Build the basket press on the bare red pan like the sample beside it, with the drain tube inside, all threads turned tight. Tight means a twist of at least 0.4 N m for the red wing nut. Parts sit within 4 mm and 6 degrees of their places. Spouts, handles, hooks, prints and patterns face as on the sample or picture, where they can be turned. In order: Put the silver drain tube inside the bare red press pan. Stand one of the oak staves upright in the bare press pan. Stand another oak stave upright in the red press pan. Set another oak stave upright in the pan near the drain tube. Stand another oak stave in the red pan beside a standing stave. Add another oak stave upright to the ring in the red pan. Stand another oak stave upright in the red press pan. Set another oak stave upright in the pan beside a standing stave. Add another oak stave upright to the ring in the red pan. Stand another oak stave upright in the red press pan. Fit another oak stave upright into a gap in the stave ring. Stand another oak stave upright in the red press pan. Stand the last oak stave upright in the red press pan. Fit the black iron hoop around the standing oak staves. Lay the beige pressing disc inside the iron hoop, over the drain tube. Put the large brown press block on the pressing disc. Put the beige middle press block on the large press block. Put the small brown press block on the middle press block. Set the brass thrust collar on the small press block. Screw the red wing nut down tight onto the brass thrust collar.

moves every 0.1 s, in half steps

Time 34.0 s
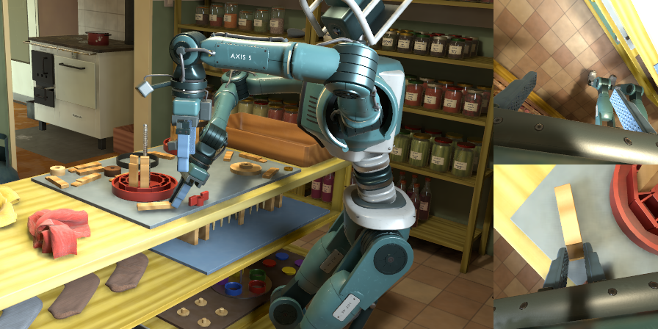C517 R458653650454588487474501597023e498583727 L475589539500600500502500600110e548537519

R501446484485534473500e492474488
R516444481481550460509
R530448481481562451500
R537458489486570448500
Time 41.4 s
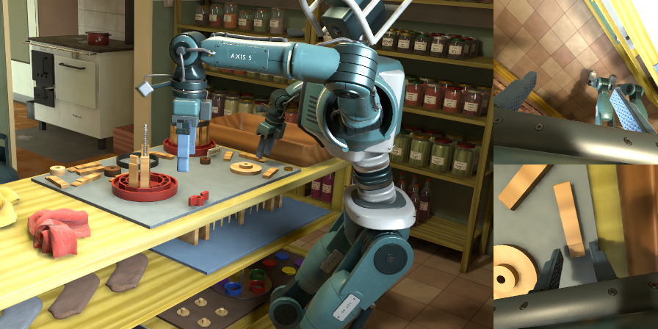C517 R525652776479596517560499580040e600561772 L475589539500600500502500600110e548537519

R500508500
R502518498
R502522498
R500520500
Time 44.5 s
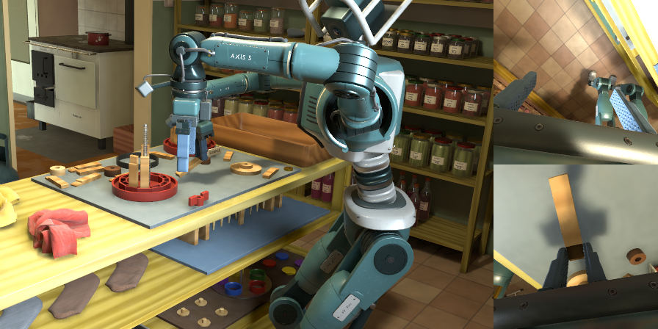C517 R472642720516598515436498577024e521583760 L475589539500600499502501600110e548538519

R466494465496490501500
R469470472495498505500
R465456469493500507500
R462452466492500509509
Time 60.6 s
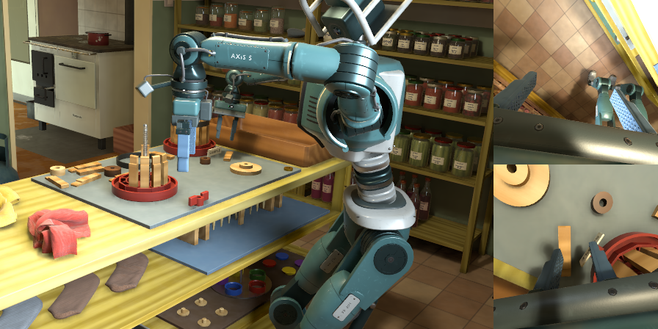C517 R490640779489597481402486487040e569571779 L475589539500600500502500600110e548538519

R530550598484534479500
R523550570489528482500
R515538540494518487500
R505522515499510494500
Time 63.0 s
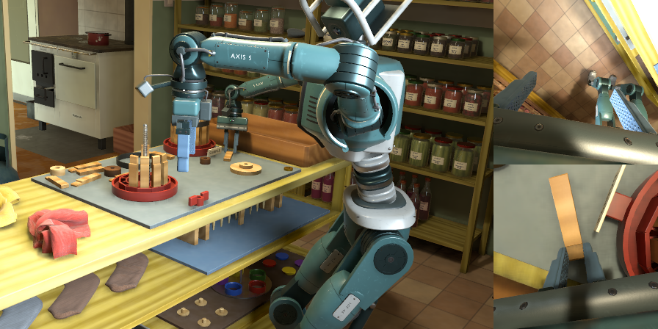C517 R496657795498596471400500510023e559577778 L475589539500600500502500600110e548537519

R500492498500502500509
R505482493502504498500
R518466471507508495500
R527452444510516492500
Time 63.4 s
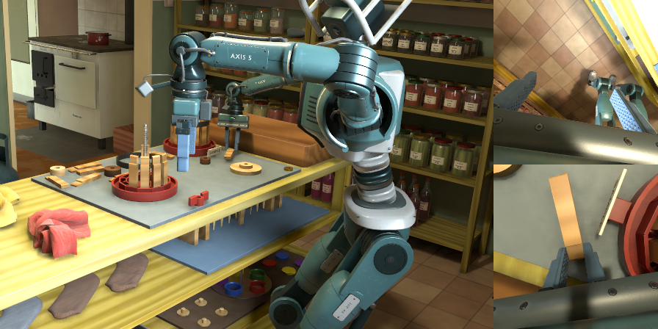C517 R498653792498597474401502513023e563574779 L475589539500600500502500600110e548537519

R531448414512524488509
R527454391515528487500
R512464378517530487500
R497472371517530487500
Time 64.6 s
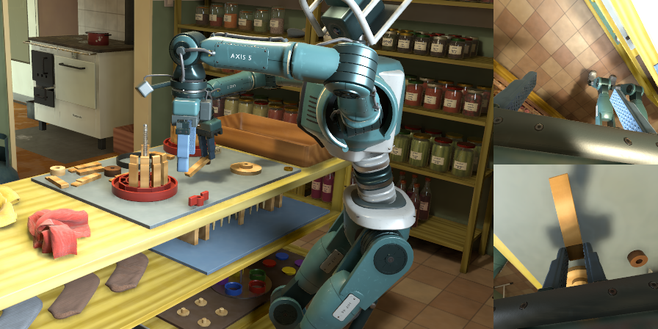C517 R477642722515598512430503571024e525580764 L475589539500600499502501600110e548537519

R445504459506510503500
R461488470497504507500
R467470473489500512500
R465454469485500515500
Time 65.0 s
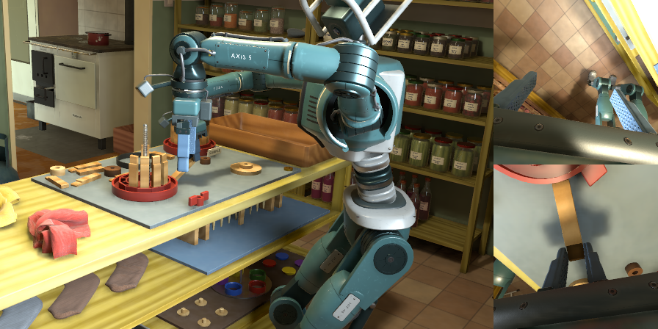C517 R467639715512599511433500575024e517580757 L476589539500600499502501600110e548537519

R461452462482500517509
R457456459484500517500
R459466461484500517500
R462476466487500514500
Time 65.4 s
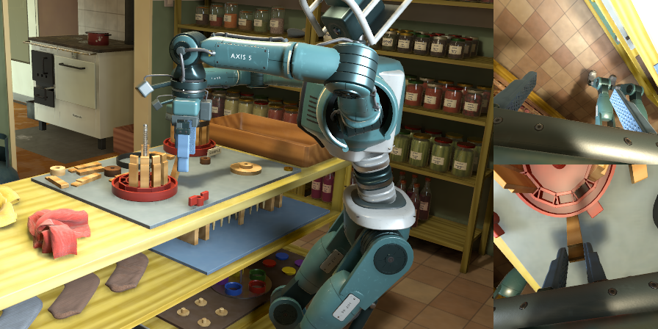C517 R457630706499600499433500575024e515578756 L475589539500600500502500600110e548537519

R474482477492500509500
R486480489495502505500
R490466510498512502500
R483452533498526498500
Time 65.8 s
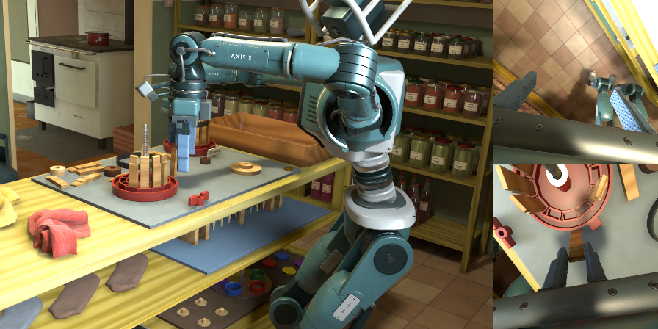C517 R453624704494600495436500577024e514577755 L475589539500600500502500600110e548537519

R463444552499548496500
R443442562499568494500
R427446551500582492500
R416458533502590492500
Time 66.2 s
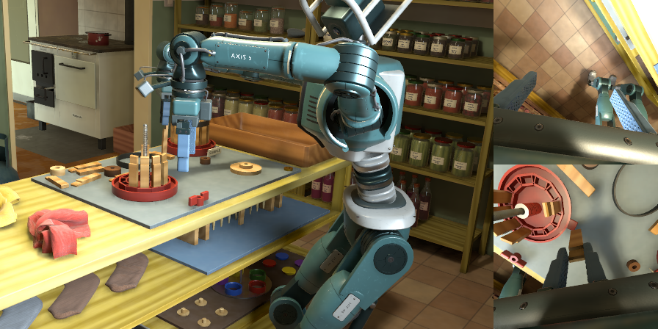C517 R442612716497600495480504598024e510571750 L475589539500600499502501600110e548537519

R415480506502594492500
R423504479503596494500
R439530449505594495500
R459546429503586496500
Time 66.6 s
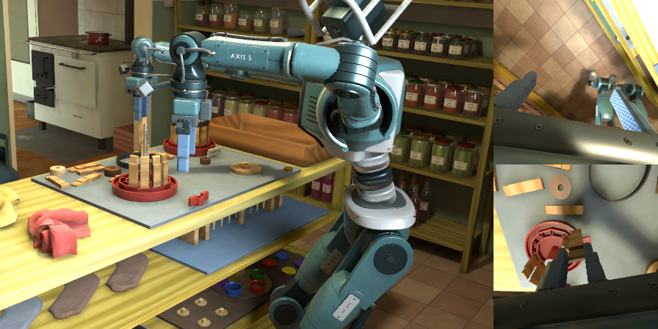C517 R426612712501600497550502587024e498568729 L475589539500600499502501600110e548537519

R479550429502568498500
R495544442502546498500
R503530466500524498500
R503516486
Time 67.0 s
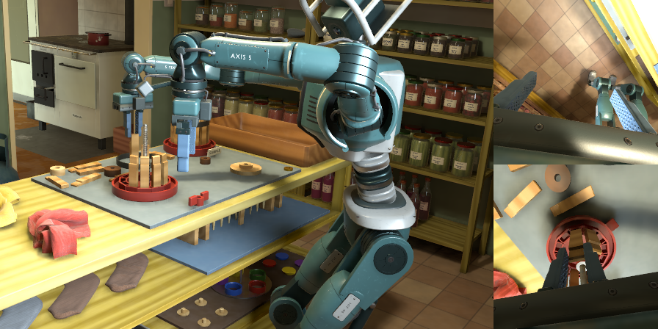C517 R423621700502600499579499562024e495571719 L475589539500600500502500600110e548537519

R500506498500500500500
R500502500
hold
hold
R500504500500500500490
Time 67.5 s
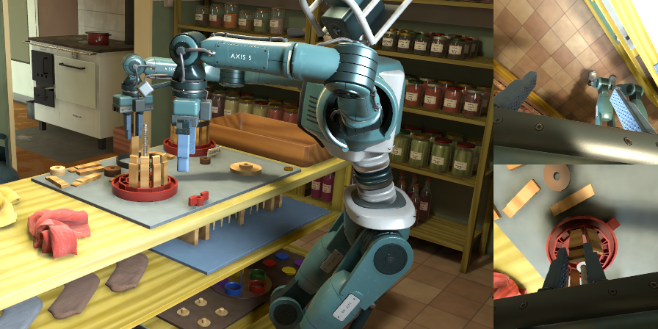C517 R423622699502600499579499562024e495572719 L475589539500600500502500600110e548537519

R500508500498500498500
R500514500
R500518500498500500500
R500522500
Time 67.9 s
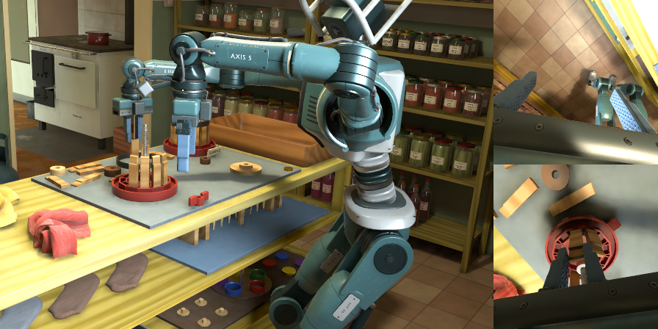C517 R423625699503600498579499562023e494573718 L475589539500600500502500600110e548537519

R500524500
R500520500
R500514500
hold
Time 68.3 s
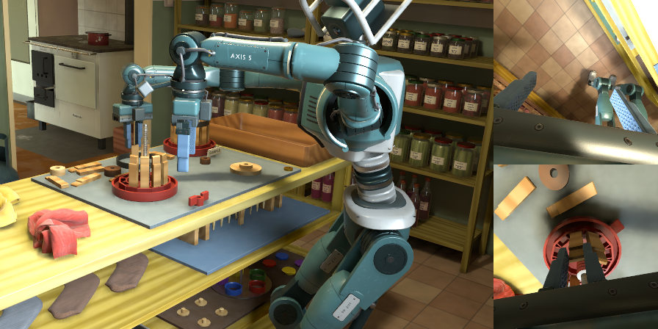C517 R423629699503600497579499562023e495575718 L475589539500600500502500600110e548537519

R500504500
hold
hold
R500504500500500500510
R500504500500500500506
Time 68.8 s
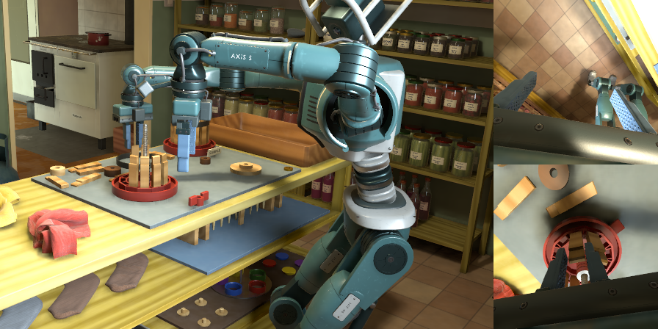C517 R423629699503600497579499562027e495576718 L476589539500600500502500600110e548537519

hold
hold
R500494502
R497486504
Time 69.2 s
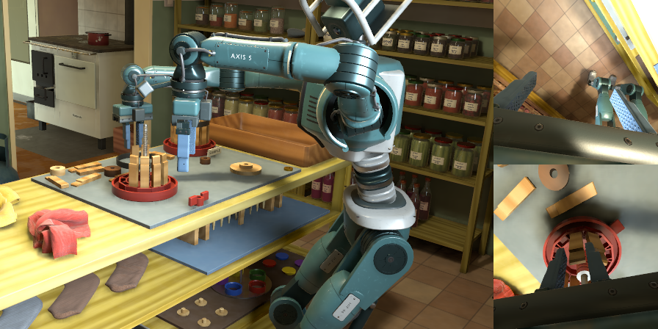C517 R423629700503600497579499562029e495575719 L475589539500600500502500600110e548537519

R499474516502498502500
R501464537503492505500
R509470571506488509511
R519486602508482514500
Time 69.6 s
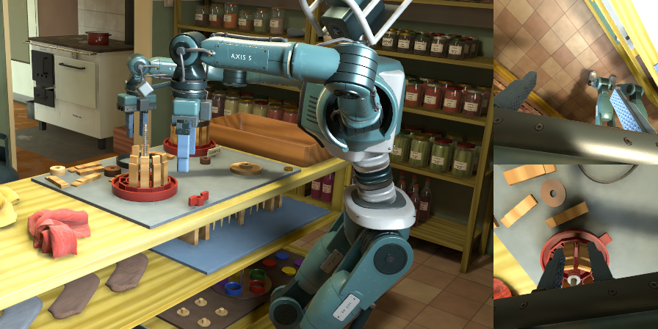C517 R424622711497600501574501567038e497573727 L475589539500600500502500600110e548537519

R529506624509480516500
R536524629509482514500
R539536626510482512500
R537544623510482512500
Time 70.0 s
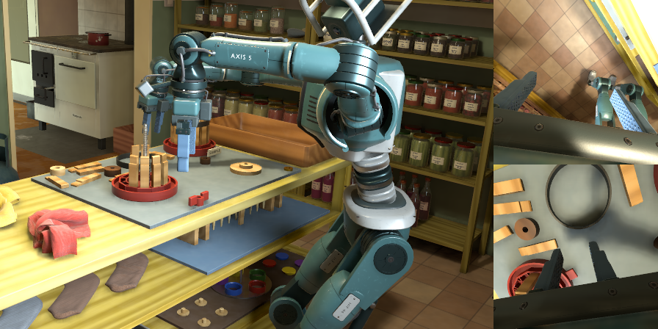C517 R432628739485599508563503577040e511576752 L475589539500600500502500600110e548537519

R537556621512482512500
R534564617512482512500
R529570603512484512500
R523574590512484511500e545512531
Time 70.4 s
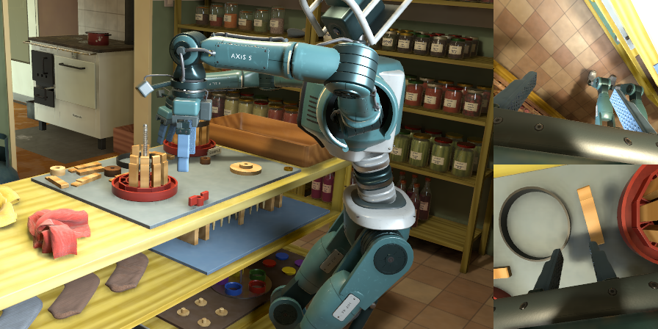C517 R440643764475596514552501585040e526581765 L475589539500600500502500600110e548537519

R514564564511488508500e529510518
R505544536505494505500
R501526515502496502500
R499510504
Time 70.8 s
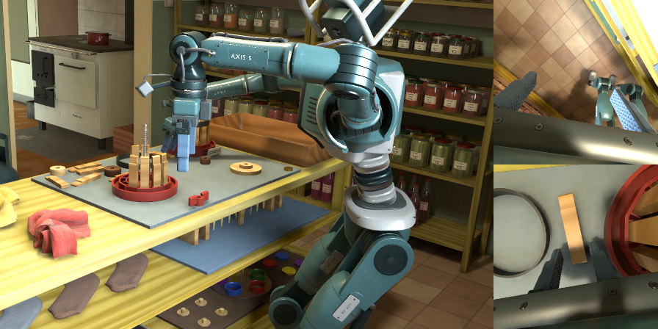C517 R441652771471594516547500588040e530583767 L475589539500600500502500600110e548538519

R500502500
hold
hold
hold
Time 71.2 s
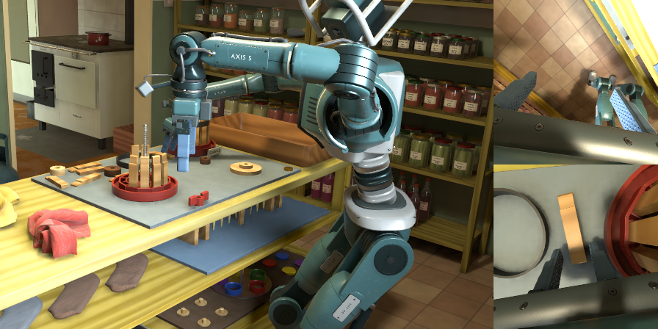C517 R441652771471594516548500588040e530583767 L475589539500600500502500600110e548538519

R500510500
R500520500
R500524500502502500500
R500522500
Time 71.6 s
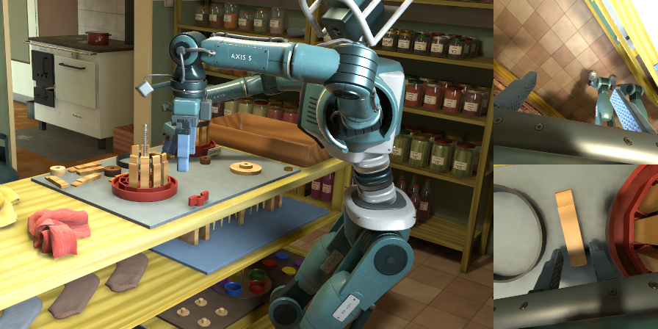C517 R441656771471594517548499588040e530584766 L475589539500600500502500600110e548538519

R500514500500500500500
hold
R500500500
R500500500500500500460
hold
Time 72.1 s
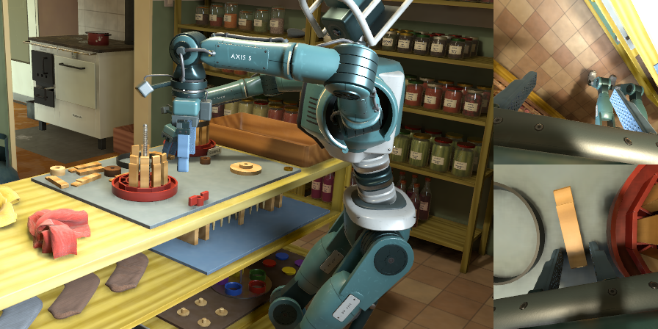C517 R441657771471594517548499588039e529585766 L475589539500600500502500600110e548538519

hold
hold
hold
hold
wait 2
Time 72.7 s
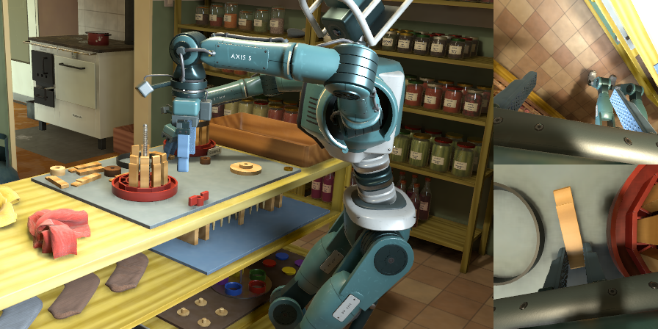C517 R441657771471594517548499588023e529585766 L475589539500600500502500600110e548538519

R500492500
R501482496498506500500
R503466486494526497500
R503456472491546494500
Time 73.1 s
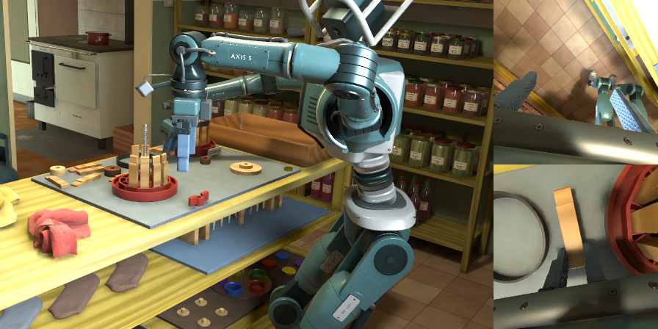C517 R441651769474595518560501580023e529584766 L475589539500600500502500600110e548538519

R500456449489568492500
R500462429487584491500
R500470414489592492500
R500484408494594491500
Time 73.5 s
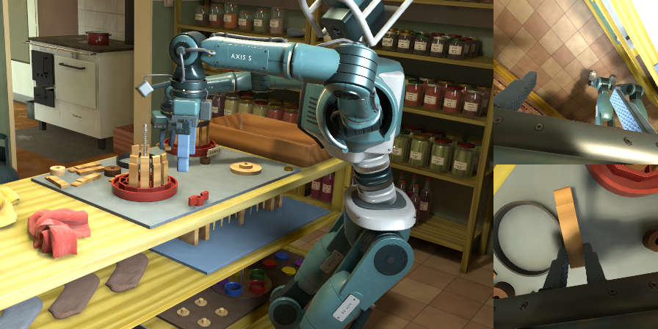C517 R441644753493598521596501528023e520582759 L475589539500600499502501600110e548538519

R500498406500592492500
R500510404505592493500
R499524410509594494500
R501534421513592494500
